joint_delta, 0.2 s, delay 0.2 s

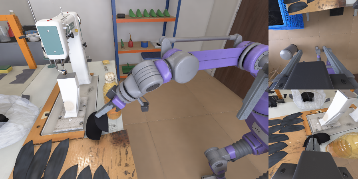R joints -12 49 76 -35 45 49, 777 -100 873, 65 -25 -72, -36 -93 0, 2. L joints -1 13 59 0 79 1, 461 166 1035, 0 0 -100, 0 -100 0, 80. Torso joints 160. Camera 716 286 1237, -14 -81 -57, -99 17 1

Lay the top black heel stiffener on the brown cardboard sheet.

R497498499497502503498
